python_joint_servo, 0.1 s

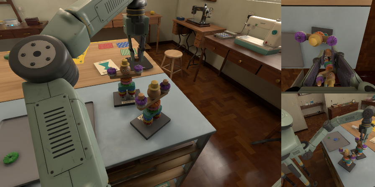R joints -8 120 80 65 65 111 -55, 704 -278 1098, -1 1 -100, -18 -98 0, 19. Torso joints 599. Base. Camera 231 -41 1339, 67 -37 -64, -48 -88 0
arm.servo_j([-0.134, 2.100, 1.396, 1.135, 1.129, 1.938, -0.953])
arm.gripper.move(0.019)
torso.move(0.599)
base.move(0.000, 0.000, 0.000)

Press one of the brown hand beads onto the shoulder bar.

arm.servo_j([-0.086, 2.080, 1.425, 1.104, 1.157, 1.911, -0.950])
arm.gripper.move(0.011)
